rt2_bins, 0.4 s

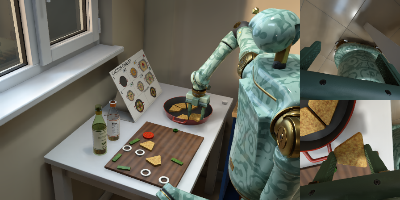R 227 -488 850, 0 0 -100, -91 42 0, 55. L 377 165 709, 0 0 -100, 0 -100 0, 110. Base. Camera 442 931 1662, 1 -89 -46, -100 -4 4

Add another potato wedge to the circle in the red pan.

0 106 58 117 128 129 135 134 128 128 128 128 128 128 0 128 128 128
